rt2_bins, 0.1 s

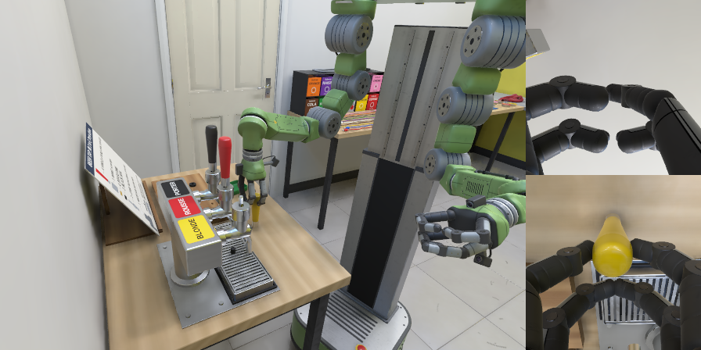R 450 -235 107, 0 0 -100, 29 96 0, 24, tips 18 -20 146, 18 20 145, -18 5 141, -18 -4 141. L 522 280 285, 92 -36 -16, 40 85 35, 0, tips 0 0 147, 18 -11 108, -18 -11 108, -18 11 108. Base. Camera 1010 352 605, -64 -62 -45, -71 70 4

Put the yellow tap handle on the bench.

0 128 128 127 128 128 128 237 128 128 128 128 128 128 128 128 128 128 128 128 128 128 128 128 128 128 255 128 128 128 128 128 128 128 128 128 128 128 128 128 128 128
